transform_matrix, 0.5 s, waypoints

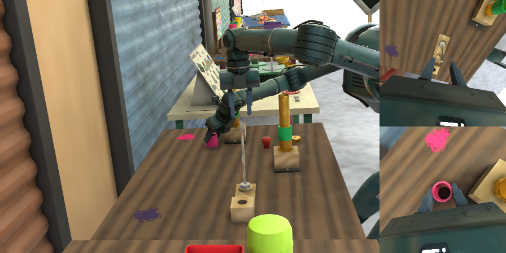R 630 -251 754, 47 -39 -79, -65 -76 0, 43. L 474 166 972, 1 -1 -100, -99 -13 0, 37. Base. Camera 362 1486 1339, 19 -94 -29, -98 -17 -10
right matrix: 0.601 -0.646 0.470 0.630 -0.512 -0.763 -0.394 -0.251 0.613 -0.003 -0.790 0.754; gripper: 0.043
left matrix: 0.133 -0.991 0.006 0.474 -0.991 -0.133 -0.007 0.166 0.008 -0.005 -1.000 0.972; gripper: 0.037
base: 0.000 0.000 0.000

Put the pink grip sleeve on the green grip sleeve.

right matrix: 0.772 -0.186 0.607 0.581 -0.150 -0.983 -0.110 -0.208 0.617 -0.006 -0.787 0.836; gripper: 0.034
left matrix: 0.133 -0.991 0.007 0.475 -0.991 -0.133 0.003 0.167 -0.002 -0.007 -1.000 0.970
